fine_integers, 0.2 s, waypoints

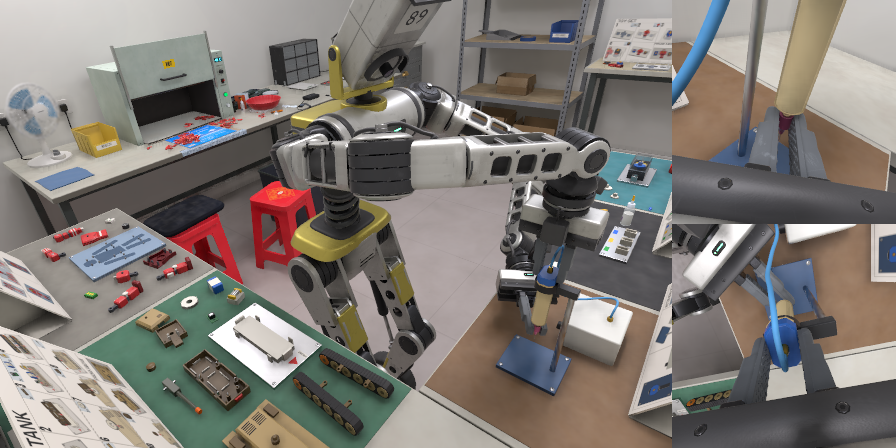R 494 -90 222, 0 0 -100, 100 0 0, 27. L 492 -86 90, 50 -85 -18, -86 -51 0, 11. Base. Camera 616 -723 669, -60 62 -51, 75 66 -8
49425,-8986,22198,-22225,-22200,31,2673,49199,-8625,8950,17547,-10005,14585,1096,0,0,0

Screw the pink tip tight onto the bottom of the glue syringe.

49459,-8994,22107,-22231,-22207,41,0,49191,-8535,8852,17477,-10038,14576,0,0,1,-1
